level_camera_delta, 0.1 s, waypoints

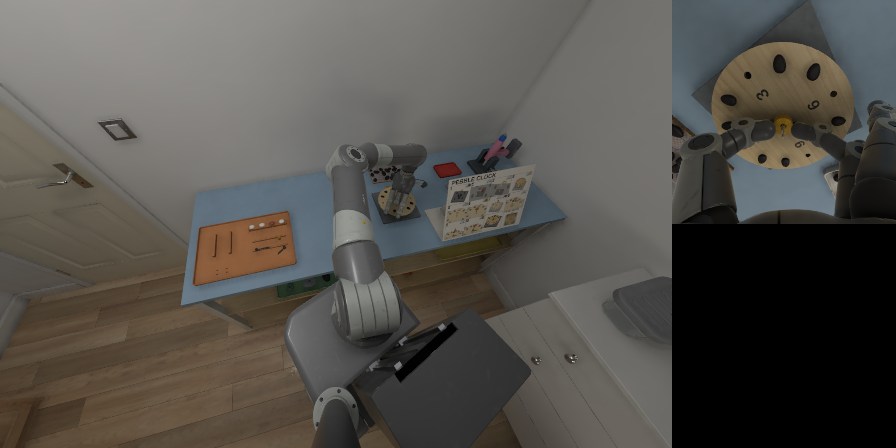R 313 884 735, 0 100 -1, -40 -1 -92, 18, tips 0 -22 157, 30 111 168, 0 19 159, -30 110 168. Base. Head -34 57. Camera 940, 0 83 55, 100 0 0

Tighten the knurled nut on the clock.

R501502500495447501507t500496500i500500500m500504500r500500500 B500500500 E501500
